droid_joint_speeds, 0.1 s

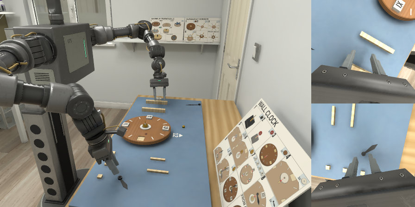R joints 97 75 -120 121 -51 -18 -70, 438 -433 67, 32 11 -94, 32 -95 0, 32. L joints 99 40 -124 107 -37 2 -100, 522 199 74, 11 -40 -91, -97 -26 -1, 46. Torso joints 755. Camera 655 -991 566, -12 91 -40, 99 13 0

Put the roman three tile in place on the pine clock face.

[0.03, 0.00, 0.01, 0.02, -0.04, 0.01, 0.03, 0.71, -0.07, 0.69, 0.17, 0.11, -0.19, 0.03, -0.32, 0.58, -0.012]
